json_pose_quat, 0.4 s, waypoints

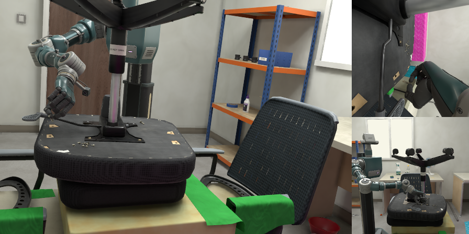R 689 125 873, 65 -28 -71, 38 93 -3, 0, tips 18 35 106, 19 55 108, 7 44 66, -10 41 59, -22 41 53. Camera 1526 888 1144, -91 -37 -21, -40 91 11
{"arm": {"position": [0.689, 0.125, 0.873], "rotation": [0.371, 0.173, 0.908, -0.085], "gripper": 0.000, "thumb": [0.018, 0.035, 0.106], "index": [0.019, 0.055, 0.108], "middle": [0.007, 0.044, 0.066], "ring": [-0.010, 0.041, 0.059], "little": [-0.022, 0.041, 0.053]}}

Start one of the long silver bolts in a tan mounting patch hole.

{"arm": {"position": [0.709, 0.138, 0.849], "rotation": [0.430, 0.185, 0.878, -0.094], "thumb": [0.018, 0.038, 0.105], "index": [0.019, 0.051, 0.106], "ring": [-0.010, 0.041, 0.060], "little": [-0.021, 0.040, 0.054]}}
